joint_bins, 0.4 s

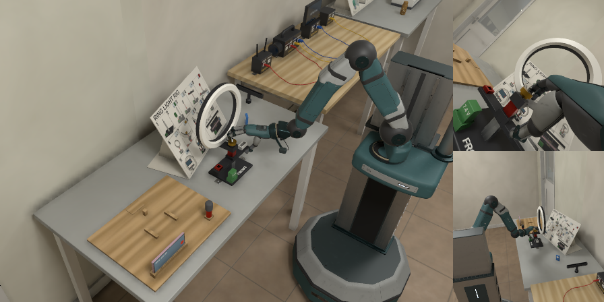R joints 61 28 131 -53 0, 346 -493 116, 29 -53 -80, 38 -70 60, 80, tips 15 1 124, 22 98 124, 4 93 125. Torso joints 519. Base. Camera 1395 181 1148, -62 -43 -65, -59 80 3

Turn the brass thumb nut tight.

128 122 142 120 128 199 128 128 128 127 126 129 128 128 128 128 128 128 128
